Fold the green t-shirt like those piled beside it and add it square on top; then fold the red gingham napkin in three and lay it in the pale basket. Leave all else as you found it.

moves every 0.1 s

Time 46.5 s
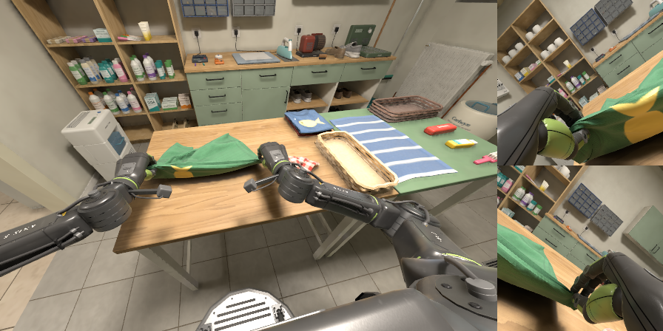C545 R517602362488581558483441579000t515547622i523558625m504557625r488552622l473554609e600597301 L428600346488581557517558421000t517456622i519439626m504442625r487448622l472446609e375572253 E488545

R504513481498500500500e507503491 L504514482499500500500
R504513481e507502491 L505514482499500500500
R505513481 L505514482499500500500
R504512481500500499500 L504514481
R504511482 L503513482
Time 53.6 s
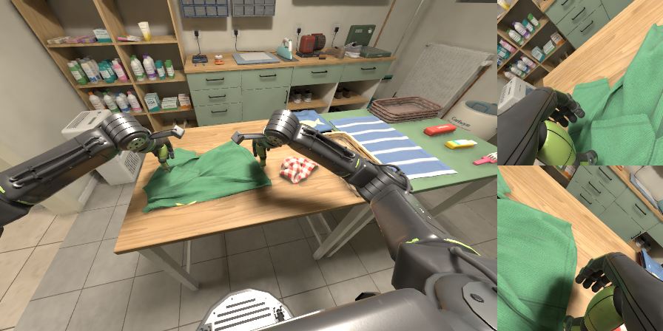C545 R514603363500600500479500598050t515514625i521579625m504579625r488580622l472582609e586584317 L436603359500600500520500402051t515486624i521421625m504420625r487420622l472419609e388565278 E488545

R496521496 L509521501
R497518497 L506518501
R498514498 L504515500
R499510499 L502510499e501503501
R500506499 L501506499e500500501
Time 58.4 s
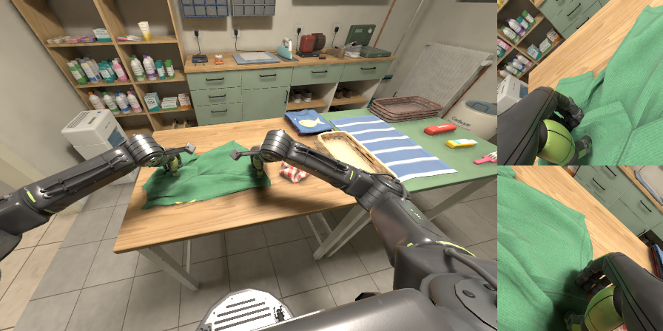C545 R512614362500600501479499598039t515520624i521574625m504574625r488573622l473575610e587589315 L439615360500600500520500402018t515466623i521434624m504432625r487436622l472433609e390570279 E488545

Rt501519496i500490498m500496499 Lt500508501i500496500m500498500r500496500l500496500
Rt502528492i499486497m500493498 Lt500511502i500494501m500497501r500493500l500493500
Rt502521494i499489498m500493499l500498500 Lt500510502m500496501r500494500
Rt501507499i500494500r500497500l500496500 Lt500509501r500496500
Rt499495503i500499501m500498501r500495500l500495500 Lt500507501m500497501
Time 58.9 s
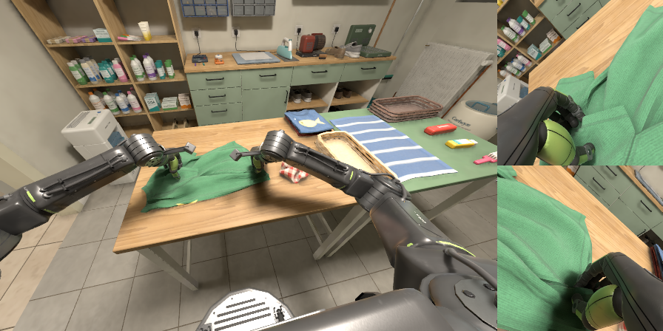C545 R512614362500600501479499598005t517544619i520561624m504566623r488567622l473568610e587589315 L439615359500600500520500402033t515477624i521428625m504429625r488428622l472426609e390570279 E488545

Rt499492504i500501501r500495500l500495500 Lt500506500m500497501
Rt499493503i500501501m500499501r500496500l500496500 Lt500502500i500502500m500500501r500502500l501501500
Rt499494502i500502501m500500501r500499500l500499500 Lt500495500m500501500r500506500l501506500
Rt499491502i501505501m500502501r500504500l500504500 Lt501487498i500505499m500503499
Rt500488502i501508501m500504501r500508500l500508500 Lt501481496i500508498m500504499l500504500
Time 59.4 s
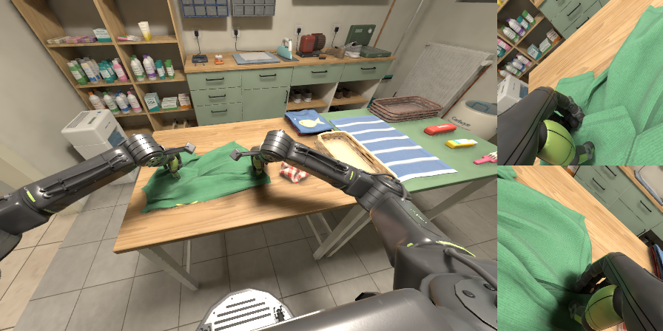C545 R512614362500600501479499598017t515533623i521563624m504566624r488565622l473567610e587589315 L439615359500600500520500402025t516471624i521432625m504430625r488433622l473432609e390570279 E488545

Rt500489502i500508501m500504501 Lt501486496m500504499r500502500l500502500
Rt500490501i500507501m500504501 Lt500496499i500502500r500503500l500502500
Rt500492501i500506501m500504501 Lt499503502r500503500l500503500
Rt500493501 Lt499506502i500499501m500500501
Rt500498501i500501501m500500501r500498500l500499500 Li500499501r500502500
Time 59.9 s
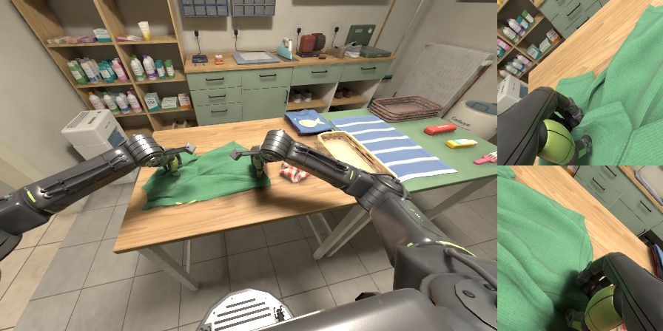C545 R512614362500600501479499598033t515523624i521571625m504570625r488570622l473572610e587589315 L439615360500600500520500402016t515466623i521435625m504433624r488437622l473435609e390570279 E488545

Rt500507499i500497500m500498500r500494500l500495500 Lt500504501i500499500r499500500l500499500
Rt501516496i500492498m500496499 Lt500506501i500498500r500497500l500497500
Rt502522494i500489497m500494498l500496500 Lt500507501i500497500m500499500r500494500l500495500
Rt501513497i500493498m500496499r500498500l500497500 Lt500507502m500499501
Rt500504500r500498500 Lt500504501i500500501m500500501r500499500l500499500
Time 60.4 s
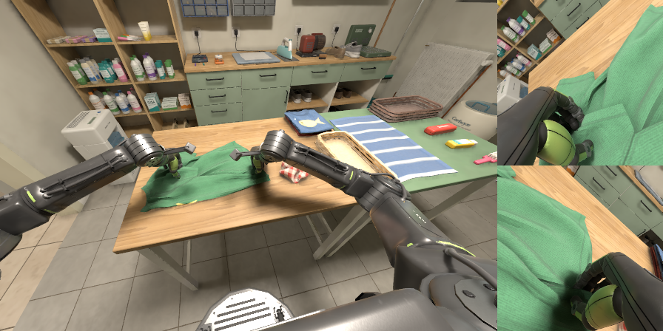C545 R512614362500600501479499598006t516542620i521561623m504564624r488564622l472566610e587589315 L439615360500600500520500402024t515472624i521432625m504433625r487432622l473430609e390570279 E488545

Ri500499500m500499500r500497500l500497500 Lt500497500i500502500r500505500l500505500
Rm500498501 Lt501489498i500506499m500502500r500506500
Rt500501499i500497500r500498500l500497500 Lt502480494i500510497m500505498l500504500
Rt500502499m500497500r500498500 Lt502477491i499512496m500507497r500503500l500502500
Rt501507497i500494499m500496499r500498500l500498500 Lt502478490i499512496m500507497r500502500l500502500
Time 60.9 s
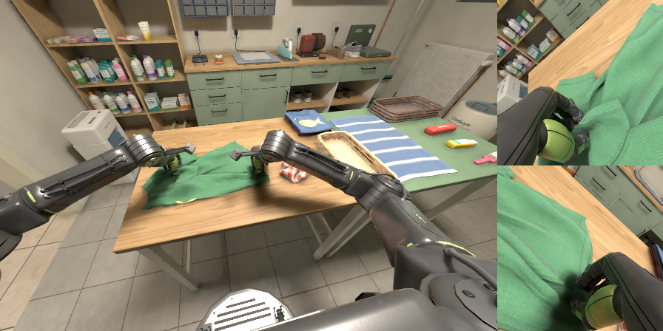C545 R512614362500600501479499598004t516542621i521559624m504562624r488560622l472562610e587589315 L439615359500600500520500402002t516456620i521440624m504438623r487438622l472436609e390570279 E488545

Rt501509497i500494498 Li499511496m500506499r500502500l500502500
Rt502518492i499489496m500494498r500498500 Lt503481491i500513496m500505499l500502500
Rt502519491i499488496m500494498l500499500 Lt503481490i500514495m500506498r500502500l500502500
Rt502520490i499487495m500494498r500498500l500498500 Lt503480490i500515495m500507498r500503500l500503500
Rt503521490i500486495m500494498
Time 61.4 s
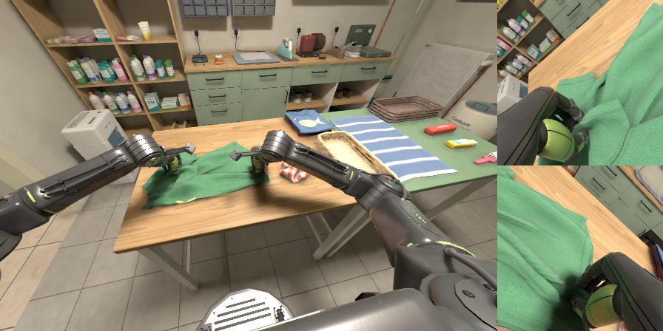C545 R512614362500600501479499598000t516544620i520559624m504559623r488558622l472560610e587589315 L439615359500600500520500402000t516455620i522440624m504440623r487441622l472439609e390570279 E488545

Rt503521489i500485494m500494498r500498500l500498500 Lt503479489i499516494
Rt503522489m501493498l500498500 Lt502478489i498517494m501507498r500502500l500502500
Ri499484494r500498500
hold
Rt502522488i498483494m500492497l501499500 Lt503477488i499518493m500508497r500502500l500501500
Rt502523488r500499500 Ll500501500
Rl500499500
Ri499483493m500491497r500499500l500498500 Lt503476488i499519493l500501500
Rt503524487i499482493r500499500 Lm501508497
Rr500499500 Lt503476487r500501500
Rt502525487r500499500 Lt503475487i500520492m501509497l500501500
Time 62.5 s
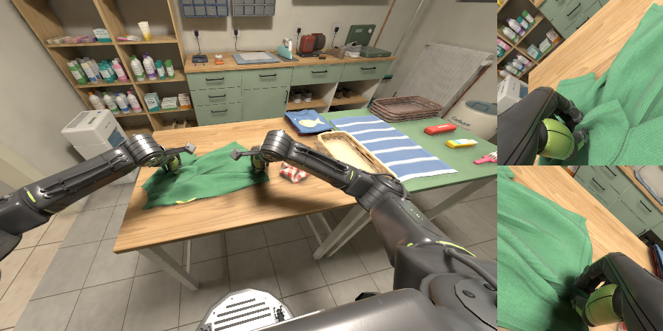C545 R512614362500600501479499598000t517544621i523558625m504558625r488554622l473555610e587589315 L439615360500600500520500402000t516455621i520440625m504442625r487446622l472444609e390570279 E488545

R500500499m501491496r500499500 L500498499
R501498498l500499500 L500495498r500501500
R501495498 L501492497m500509496l501501500
R501492497i497482492 L501489496t502475486i497520492m500510496r500501500
R501489497r500499500 L501486495
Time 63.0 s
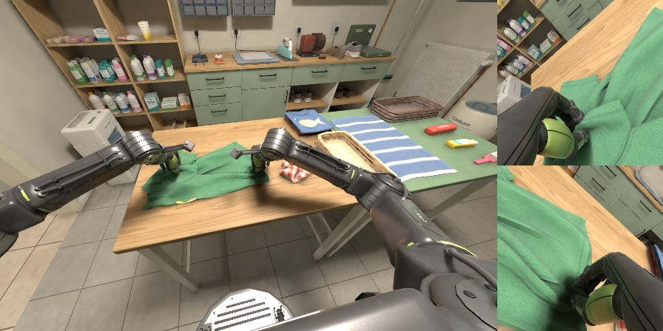C545 R512612361500600500479500598000t517545621i522558625m504557625r488553622l472554610e587588315 L439612358500600500520500402000t516455622i520440626m503443625r487447622l473445609e390569279 E488545

R502488496i497481492 L501485494i499521492l500501500
R502489496 L500486494t504474486r500501500
R502491496m500491496 L500486493
R502491495499500500500 L501486492r500501500l500501500
R502491494 L502487492499500500500m501509496r500501500
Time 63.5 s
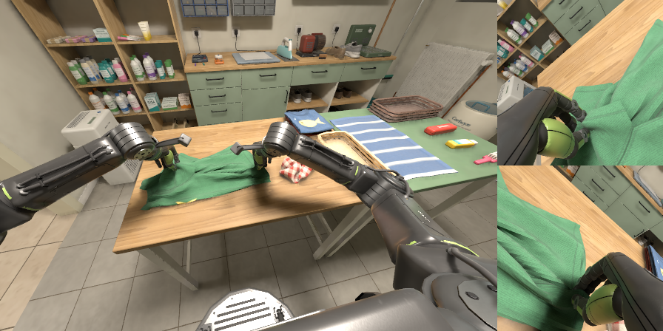C545 R513607359500600500479500598000t515545621i519559625m504557625r488552622l472554610e587586316 L440605355500600500520500402000t518455622i525441626m503443625r487448622l472446609e388566278 E488545

R503491493499500500500 L502487492
R503492492 L502487491499500499500
R503492491498500499500 L501488490498500499500
R503493491 L501488490498500500500
R502494491498500500500 L501489490498500500500
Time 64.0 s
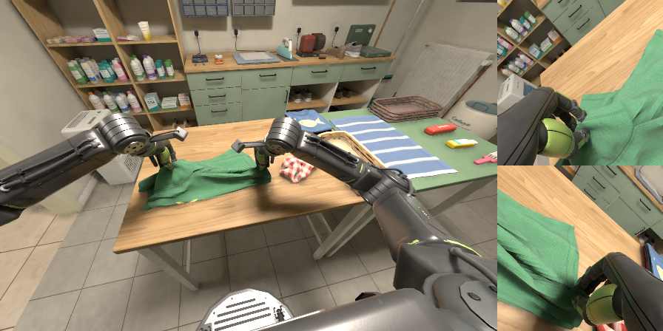C545 R515603355501600497479503598000t515545621i519559625m504557625r488552622l472554610e588585316 L440598350500600497520497402000t518455622i525441626m504443625r487448622l473447609e387563277 E488545

R502494491498500500500 L502490490
R502495493 L501492492499500500500e499494499
R501497494499500499500 L501494494499500500500e499495499
L501497496e500498500
Le500500500
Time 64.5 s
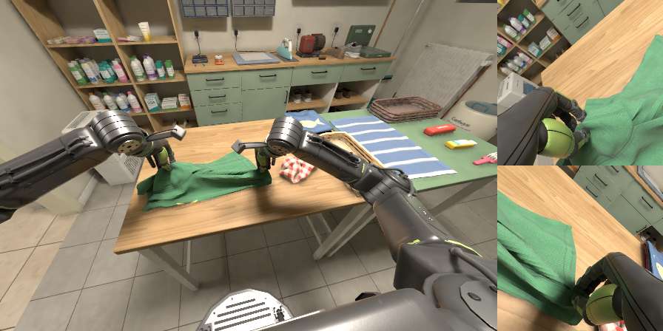C545 R515603352501600495479505598000t515545621i519559625m504557625r488552622l472554610e588584316 L441597347501600495521495402000t518455622i525441626m504443625r487448622l473447609e386561277 E488545

R501499499
hold
hold
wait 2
L500499502
L499500506501500500500
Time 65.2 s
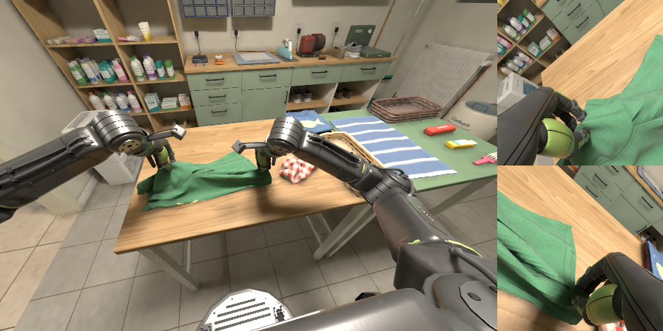C545 R515603352501600495479505598000t515545621i519559625m504557625r488552622l472554610e588584316 L441597347501600495521495402000t518455622i525441626m504443625r487448622l473447609e387561277 E488545

L499502509
L498503511502500500500
L498504513503500500500
L498506513502500501500
L498507513502500501500
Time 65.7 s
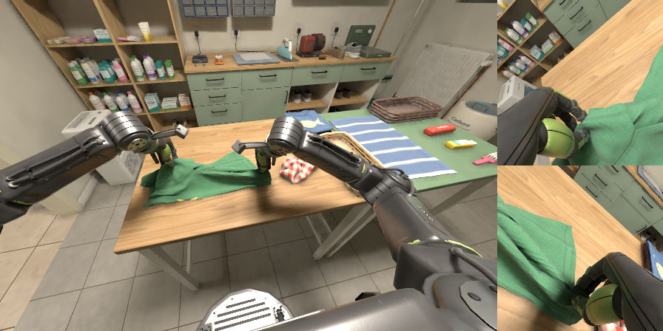C545 R515603352501600495479505598000t515545621i519559625m504557625r488552622l472554610e588584316 L440600355500600499521499402000t518455622i525441626m504443625r487448622l473447609e388563279 E488545

L498507512
L498508511
L497509510
L498510509
L498511508
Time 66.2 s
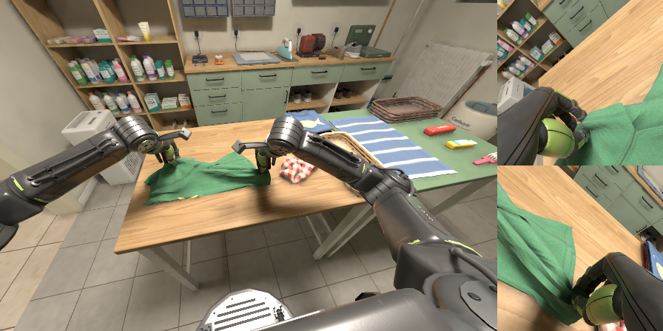C545 R515603352501600495479505598000t515545621i519559625m504557625r488552622l472554610e588584316 L438605361500600499521499402000t518455622i525441626m504443625r487448622l473447609e390566281 E488545

L498512507501500500500
L498512506
L499509504
L500506502
Lt500482491i495515494m501506497r500498500l500498500
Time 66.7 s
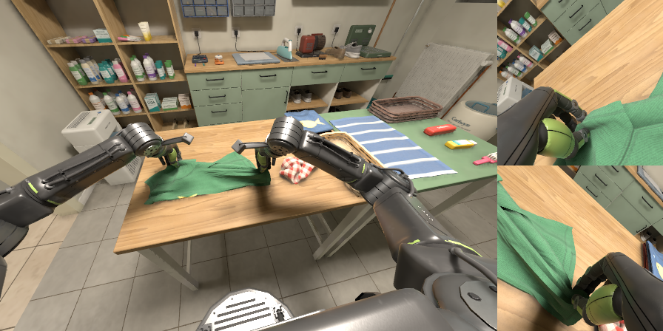C545 R515603352501600495479505598000t515545621i519559625m504557625r488552622l472554610e588584316 L438611364500600500521500402000t518455622i525441626m504443625r487448622l473447609e392569281 E488545

Lt498499499i496506498m500500499r500493500l500494500
L500499499t498512502i497498499m500495500r500493499l500491500
Lt498514502i498497499m500495500r500492500l499492500
Lt499513502i498496500m500496500l500495500
Lt499506501i499498500
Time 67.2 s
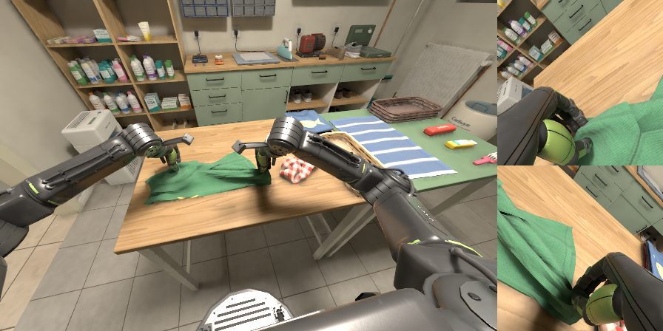C545 R515603352501600495479505598000t515545621i519559625m504557625r488552622l472554610e588584316 L438611364500600500521500402016t515469624i521438625m504438625r487439622l472436609e392569281 E488545

Lt500501500
Lt500503500i500495500m500495500r500494500l500494500
hold
hold
Li500499500
Lt500506500i500495500m500495500r500495500l500495500
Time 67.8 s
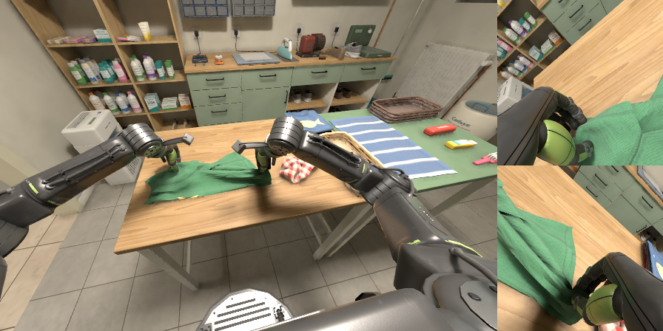C545 R515603352501600495479505598000t515545621i519559625m504557625r488552622l472554610e588584316 L438611364500600500521500402024t515473624i521433625m504433625r487432622l472431609e392569281 E488545

hold
hold
hold
Lt500506500i500495500m500495500r500495500l500494500
Lm500495500r500495500
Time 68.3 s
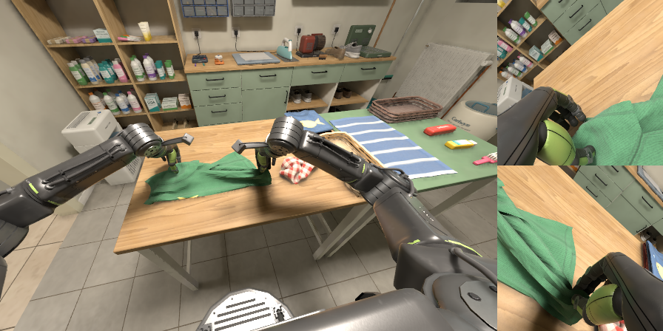C545 R515603352501600495479505598000t515545621i519559625m504557625r488552622l472554610e588584316 L438611364500600500521500402040t515481624i521426625m504426625r487425622l472423609e392569281 E488545

hold
hold
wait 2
L500498499
L500494499e499495501
L499490499t501502500i500497500m500497500r500497500l500498500e498491501
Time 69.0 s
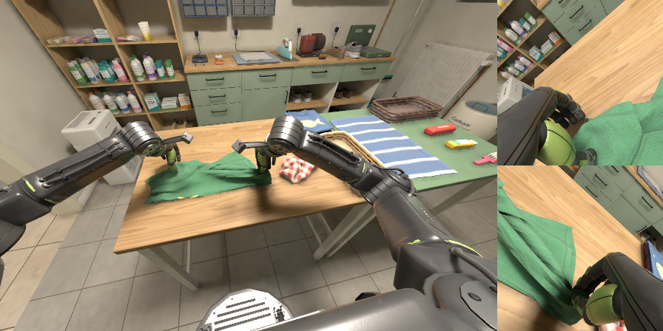C545 R515602352501600495479505598000t515545621i519559625m504557625r488552622l472554610e588584316 L438609364500600500521500402045t515484624i521423625m504423625r487423622l472420609e391567281 E488545

L497485498e498492500
L496481497t500502500
L494480497
L492480497
L491481496
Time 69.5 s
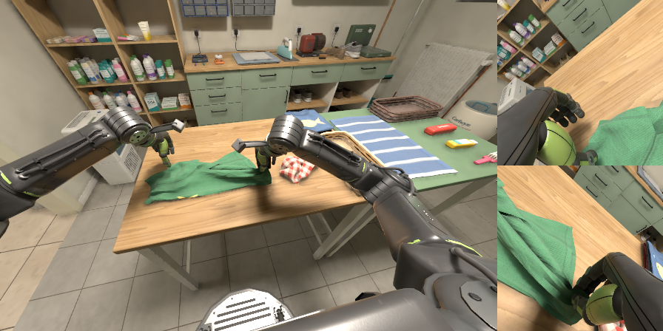C545 R515602352501600495479505598000t515545621i519559625m504557625r488552622l472554610e588584317 L434599363500600500521500402050t515486624i521421625m504420625r487420622l472419609e390563280 E488545

L491483494
L489484493
L487484491
L486486489
L484488488
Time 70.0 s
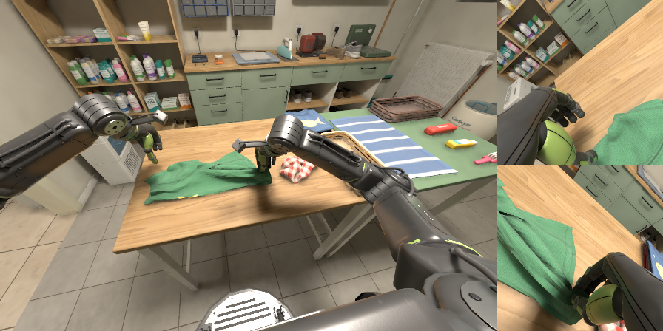C545 R515602352501600495479505598000t515545621i519559625m504557625r488552622l472554610e588584317 L427591359500600500521500402050t515486624i521421625m504420625r487420622l472419609e386559276 E488545

L484489488
L486491489
L488493491
L492495493
L496497496
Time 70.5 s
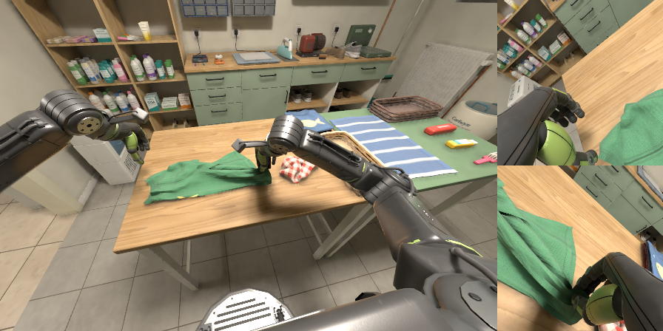C545 R515602352501600495479505598000t515545621i519559625m504557625r488552622l472554610e588584317 L421588354500600500521500402050t515486624i521421625m504420625r487420622l472419609e381558269 E488545

L499499498
hold
hold
hold
L504500500
L508500501
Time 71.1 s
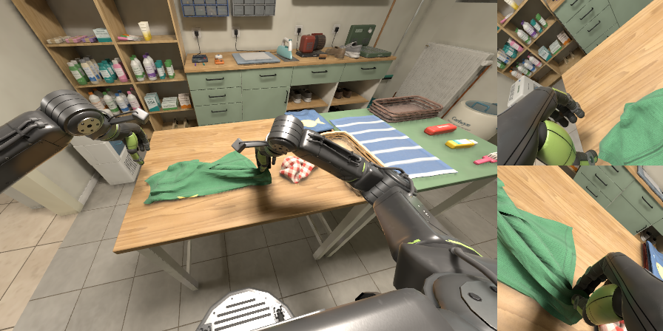C545 R515602352501600495479505598000t515545621i519559625m504557625r488552622l472554610e588584317 L421588354500600500521500402050t515486624i521421625m504420625r487420622l472419609e381558269 E488545

L513502503
L517503505e507498511
L519503505
L519502505
L519504504
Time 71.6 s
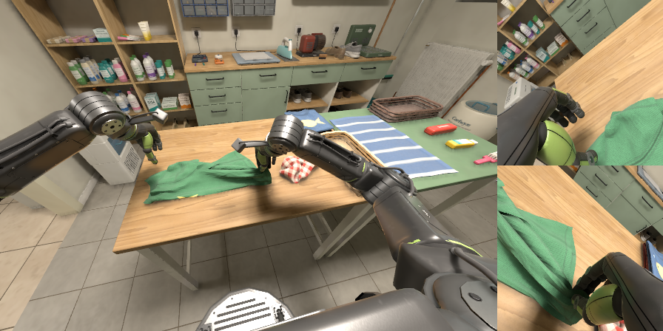C545 R515602352501600495479505598000t515545621i519559625m504557625r488552622l472554610e588584317 L431590357500600500521500402050t515486624i521421625m504420625r487420622l472419609e385558275 E488545

L518504504
L514502503
L509501502
L505500500
L502499499
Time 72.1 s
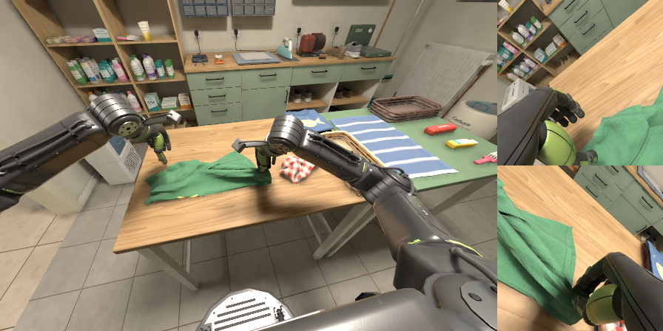C545 R515602352501600495479505598000t515545621i519559625m504557625r488552622l472554610e588584317 L436592359500600500521500402050t515486624i521421625m504420625r487420622l472419609e388559279 E488545

hold
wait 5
L504499501
L507500503
L511502505
L514503507
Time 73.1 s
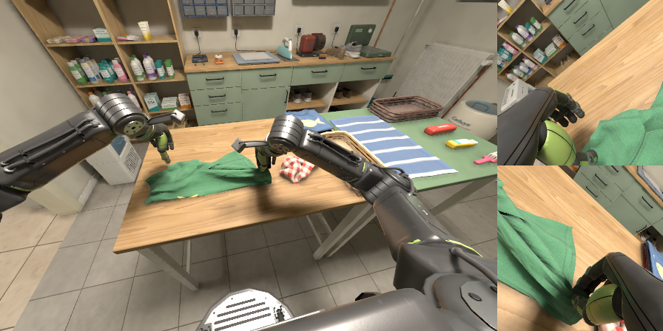C545 R515602352501600495479505598000t515545621i519559625m504557625r488552622l472554610e588584317 L439592360500600500521500402050t515486624i521421625m504420625r487420622l472419609e390559282 E488545

L516505508
L515506507
L514508506
L512509505
L509509503
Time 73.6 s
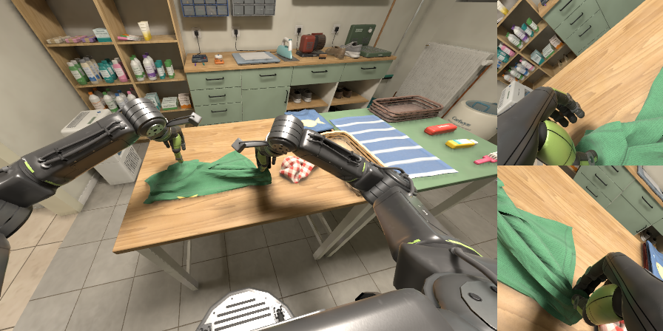C545 R515602352501600495479505598000t515545621i519559625m504557625r488552622l472554610e588584317 L446597364500600500521500402050t515486624i521421625m504420625r487420622l472419609e396561287 E488545

L507510501
L505512500
L504513499e501505500
L503514498e500505499
L502513497e500505499
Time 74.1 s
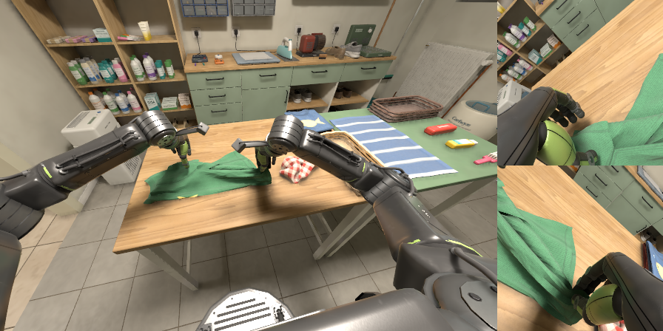C545 R515602352501600495479505598000t515545621i519559625m504557625r488552622l472554610e588584316 L449604365500600500521500402050t515486624i521421625m504420625r487420622l472419609e397564288 E488545

L501511497
L500507497
L500503498
hold
hold
Lt500496500i500501500m500501500r500506500l500505500
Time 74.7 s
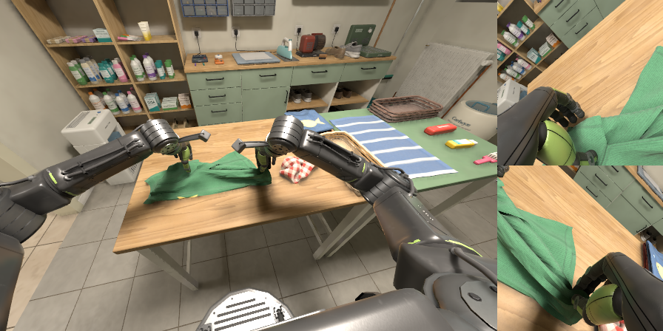C545 R515602352501600495479505598000t515545621i519559625m504557625r488552622l472554610e588584316 L449608364500600500521500402050t515486624i521421625m504420625r487420622l472419609e397566287 E488545

Lt501488499i500506500m500503500
Lt500495500i500502500m500501500
Lt501488498i500507499m500504499r500503500l500503500
Lt500501500i500501500m500501500r500503500l500503500
Lt500495499i500504500m500502500l500503500
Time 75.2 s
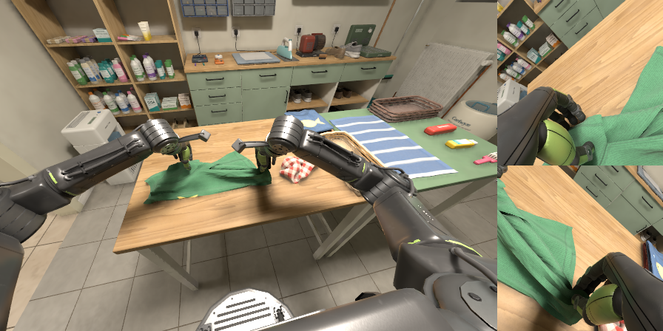C545 R515602352501600495479505598000t515545621i519559625m504557625r488552622l472554610e588584316 L450608364500600500521500402034t516475623i521427625m504424625r487427622l472425609e397566287 E488545

Lt500492499i500506500m500503500r500503500l500503500
Lt500494500i500504500
Lt501490498i500506499m500505499r500503500l501503500
Li500505499m500504500r500504500l501504500
Lt500493498i500505499m500504500
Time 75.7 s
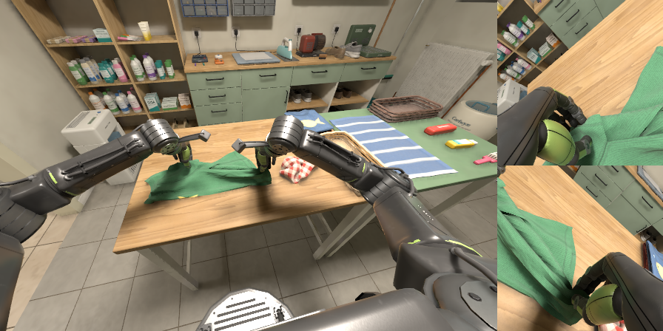C545 R515602352501600495479505598000t515545621i519559625m504557625r488552622l472554610e588584316 L450608364500600500521500402018t516465622i521434624m504429624r487432622l473430609e397566287 E488545

Lt500498500i500502500r500503500l500503500
Lt500493498i500505499m500504499r500503500l500503500
Lt500492498i500506499m500504499
Lt501483493i500510497m500507498r500502500l500503500
Lt502485494i500509497m500506499r500503500l500503500
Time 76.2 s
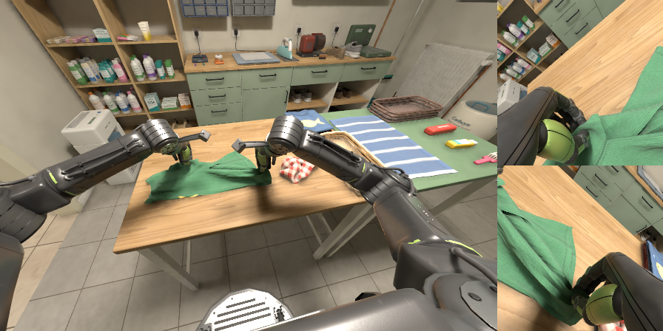C545 R515602352501600495479505598000t515545621i519559625m504557625r488552622l472554610e588584316 L450608364500600500521500402002t516456620i521441623m504436623r487436622l473434609e397566287 E488545

Lt502483492i499511496m500506499l500503500
Lt502483492i499513496m501505499r500503500l500503500
Lt503482491i499515495m501505499r500503500
Lt503482491i500516495m500505499r500503500l500503500
Lt503481490i500517494r500503500
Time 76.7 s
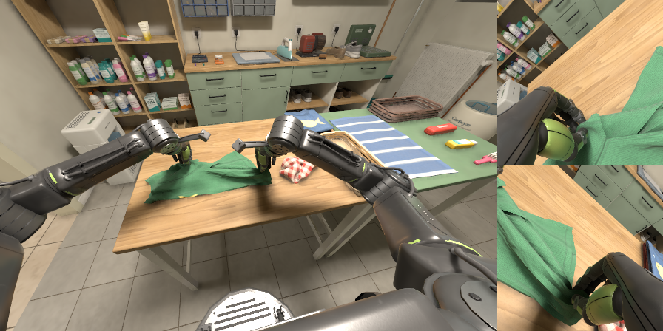C545 R515602352501600495479505598000t515545621i519559625m504557625r488552622l472554610e588584316 L450608364500600500521500402000t516454620i521440624m504441623r487441622l473439609e397566287 E488545

Lt503480490m500505499l500503500
Lt503480489i499518493r500502500
Lt503479489m500505498r500502500l500502500
Li498519493
Lm500505498l500501500
Lt503479488m501505498r500501500l500501500
Lt503478488i499520492m501505498l500501500
Lr500501500l500501500
L500497498
